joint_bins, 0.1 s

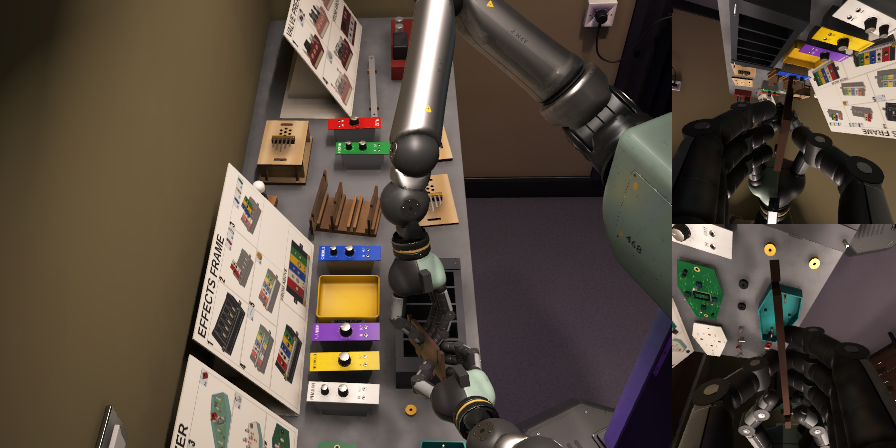R joints -37 135 32 128 -26 20 -4, 457 -135 244, 8 48 -87, -99 11 -3, 0, tips 0 -11 144, 23 7 146, 0 7 146, -23 6 147. L joints 77 41 -80 110 -41 23 -25, 469 -66 259, -15 -86 -49, 99 -17 -1, 15, tips 0 16 144, 23 -16 146, 0 -17 146, -23 -17 146. Torso joints 766. Base. Camera 819 468 1304, -23 -63 -74, -91 41 -6

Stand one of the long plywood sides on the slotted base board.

128 128 128 128 128 128 128 0 128 128 128 128 128 128 128 128 128 128 128 128 129 132 129 129 127 131 128 47 128 128 128 128 128 128 128 128 128 128 129 129 128 128 128 128
